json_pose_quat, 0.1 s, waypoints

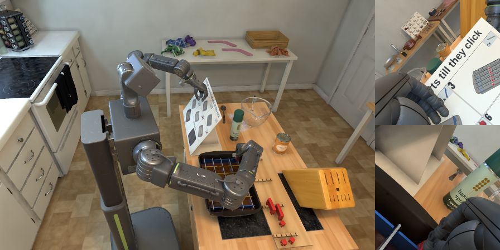R 558 -62 971, 3 9 -100, 25 96 9, 0, tips 12 42 102, 19 37 103, 5 40 103, -8 36 47, -19 35 43. L 442 228 1173, 5 -3 -100, -90 43 -6, 9, tips 13 -29 104, 20 -50 106, 5 -50 105, -8 -33 55, -18 -33 50. Base. Camera -1 -769 1894, 27 72 -64, 94 -33 3
{"right": {"position": [0.558, -0.062, 0.971], "rotation": [0.008, 0.125, 0.991, 0.047], "gripper": 0.000, "thumb": [0.012, 0.042, 0.102], "index": [0.019, 0.037, 0.103], "middle": [0.005, 0.040, 0.103], "ring": [-0.008, 0.036, 0.047], "little": [-0.019, 0.035, 0.043]}, "left": {"position": [0.442, 0.228, 1.173], "rotation": [0.014, -0.535, 0.845, -0.029], "gripper": 0.009, "thumb": [0.013, -0.029, 0.104], "index": [0.020, -0.050, 0.106], "middle": [0.005, -0.050, 0.105], "ring": [-0.008, -0.033, 0.055], "little": [-0.018, -0.033, 0.050]}, "base": [0.000, 0.000, 0.000]}

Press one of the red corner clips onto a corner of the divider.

{"right": {"position": [0.555, -0.062, 0.958], "rotation": [0.006, 0.124, 0.991, 0.045], "thumb": [0.019, 0.073, 0.078], "index": [0.014, 0.022, 0.094], "middle": [0.003, 0.024, 0.093], "ring": [-0.009, 0.037, 0.047], "little": [-0.018, 0.035, 0.043]}, "left": {"position": [0.443, 0.227, 1.173], "rotation": [0.012, -0.537, 0.843, -0.029], "thumb": [0.013, -0.028, 0.104], "index": [0.021, -0.050, 0.106], "ring": [-0.008, -0.034, 0.055], "little": [-0.018, -0.033, 0.049]}}
